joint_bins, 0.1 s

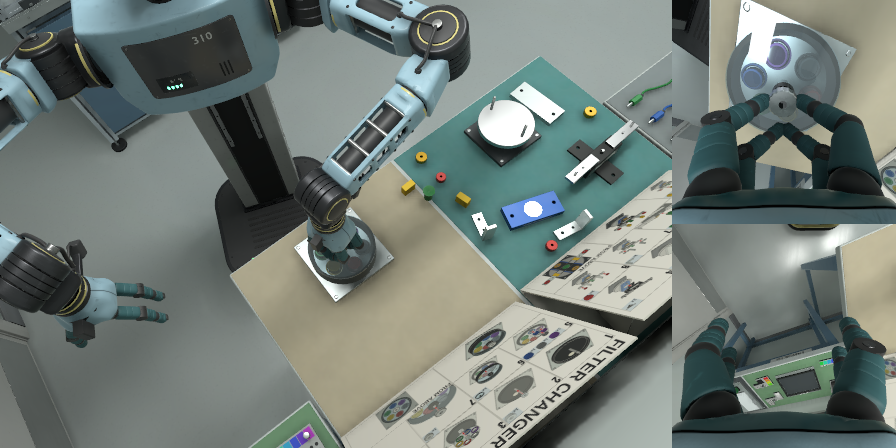R joints 109 41 -96 84 -77 98 132, 528 -215 234, 0 0 -100, 0 100 0, 112, tips 19 -66 131, 19 66 131, -19 66 131, -19 -66 131. L joints 98 43 -106 106 -87 77 102, 457 150 77, 0 -1 -100, 77 64 -1, 22, tips 19 18 130, 19 -20 131, -19 -5 130, -19 4 130. Torso joints 704. Base. Camera 827 139 995, -41 3 -91, 28 96 -10

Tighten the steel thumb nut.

128 128 128 128 128 128 128 255 128 128 128 128 128 128 128 128 128 128 128 128 127 129 129 131 126 128 87 16 128 128 128 128 128 128 128 128 128 128 128 128 128 128 128 128
